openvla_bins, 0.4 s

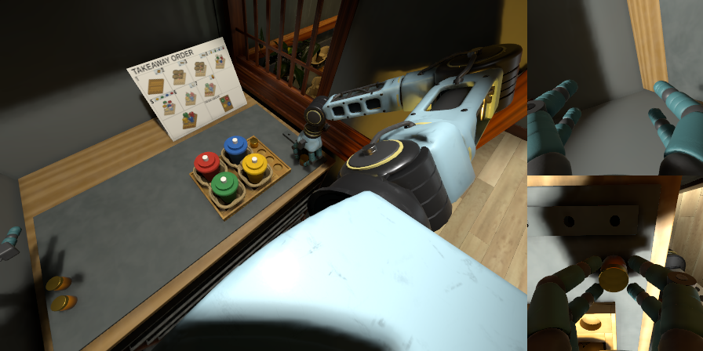R 163 -70 735, 0 55 84, 63 65 -43, 28, tips 19 -22 131, 19 22 131, -19 22 131, -19 -22 131. L -543 84 357, -45 -54 71, -2 80 59, 83, tips 19 50 131, 19 -49 131, -19 -50 131, -19 50 131. Base. Head -45 57. Camera 1475, 0 -54 -84

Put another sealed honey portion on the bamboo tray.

128 128 128 128 128 128 32 128 133 128 128 124 128 128 124 128 128 132 128 128 128 128 128 128 128 190 128 128 128 128 128 128 128 128 128 128 128 128 128 128 128 128 128
